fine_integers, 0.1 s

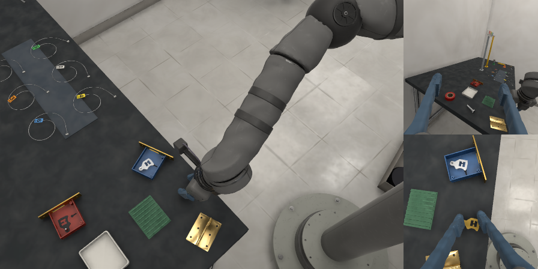R 645 51 19, 34 -15 -93, -42 -91 -1, 29. L 506 362 274, 97 -24 -7, -24 -97 -1, 124. Camera 582 325 799, 6 -48 -87, -99 -12 0
64539,5071,1892,29459,-6430,5664,2906,50598,36231,27353,21687,-2770,20248,12400

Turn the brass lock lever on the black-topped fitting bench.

64612,4970,1603,29408,-6396,5633,2907,50637,36224,27341,21689,-2773,20245,12400
